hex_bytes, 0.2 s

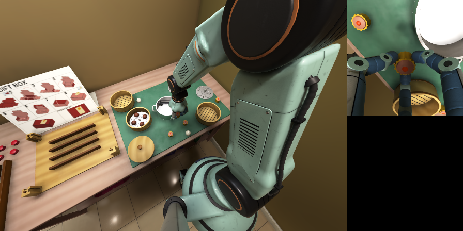R 22 590 338, 0 100 -1, 47 1 89, 25, tips 0 -20 146, 17 10 147, -18 11 146. Base. Camera 705, 0 87 49, 100 0 0

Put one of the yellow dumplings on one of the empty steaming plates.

7B0A577CB800800800ED4800800800800800800800800800800800800
